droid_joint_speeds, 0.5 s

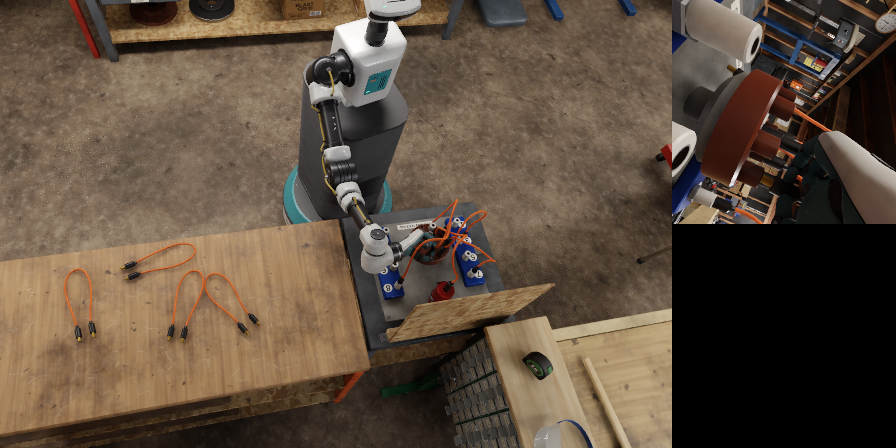R joints 64 11 53 90 -96 -147, 683 -84 997, 64 74 -22, -75 66 7, 2, tips 16 36 106, 18 61 107, 7 45 62, -10 43 56, -22 41 51. Torso joints 275. Base. Camera 1045 -763 2387, -37 28 -89, 43 90 10

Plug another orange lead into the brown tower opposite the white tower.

[0.03, 0.00, -0.11, -0.01, 0.01, -0.03, 1.00, 0.003, 0.005, -0.014, -0.001, 0.001, 0.014, 0.000, 0.000, 0.000, 0.000, 0.000, 0.000, 0.000, 0.000, 0.000, -0.001, 0.000, 0.000, 0.000]
